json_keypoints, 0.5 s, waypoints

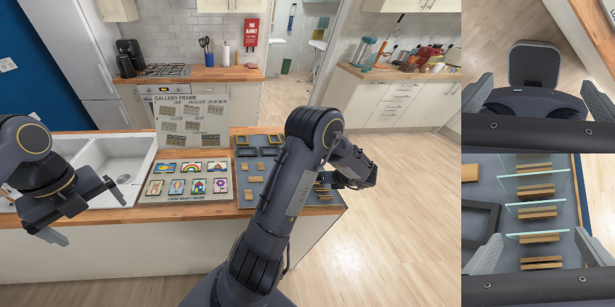R 16 -688 63, 39 -42 -82, -74 -67 0, 90. L 377 -6 281, 0 0 -100, 0 -100 0, 110. Base. Head -50 42. Camera 25 -66 645, 48 -57 -67, -77 -64 0
{"right": {"points": [-30.6, -637.6, 161.6, 56.5, -651.5, 63.4, -25.0, -725.3, 63.1]}, "left": {"points": [377.3, -6.3, 401.4, 377.1, -71.1, 281.3, 377.1, 58.9, 281.5]}, "base": [0.0, 0.0, 0.000], "head": [-0.873, 0.736]}

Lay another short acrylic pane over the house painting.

{"right": {"points": [-30.7, -637.7, 158.6, 49.3, -658.2, 60.5, -18.0, -719.0, 60.3]}, "left": {"points": [377.1, -6.1, 401.4, 377.0, -71.1, 281.4, 377.0, 58.9, 281.5]}, "base": [0.1, 0.0, 0.000], "head": [-0.872, 0.736]}
